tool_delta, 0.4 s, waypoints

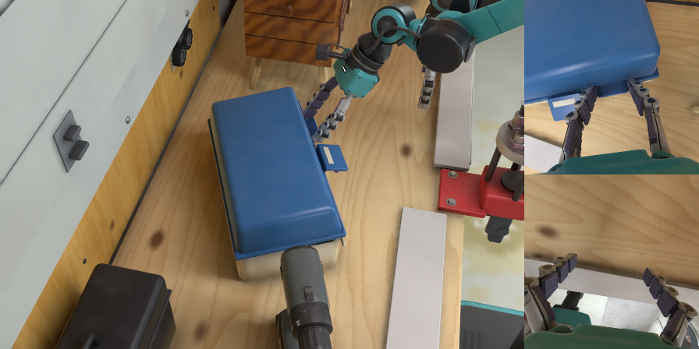R 356 942 1074, 0 100 0, 24 0 97, 116. L 94 877 903, -51 85 -10, -19 0 98, 59. Camera 1004, -1 75 66, 100 2 0

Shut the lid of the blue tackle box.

R500500500500500500500 L493499509500498500490
